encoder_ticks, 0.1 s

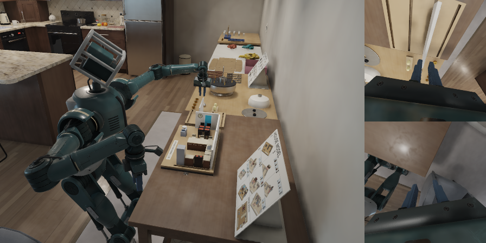R joints 109 81 -91 119 -78 104 3, 351 -357 188, 0 1 -100, 61 -79 -1, 39. L joints 115 71 -108 67 -100 97 83, 452 617 184, -1 27 -96, -100 0 1, 16. Torso joints 373. Base. Camera 669 -1097 855, -18 87 -46, 98 21 1
3284,2965,1017,3407,1160,3228,2079,39,3355,2857,814,2809,907,3148,2989,16,373,0,0,2048

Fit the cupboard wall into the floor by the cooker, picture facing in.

3284,2965,1017,3407,1161,3228,2080,39,3331,2858,811,2796,910,3119,2981,23,373,0,0,2048
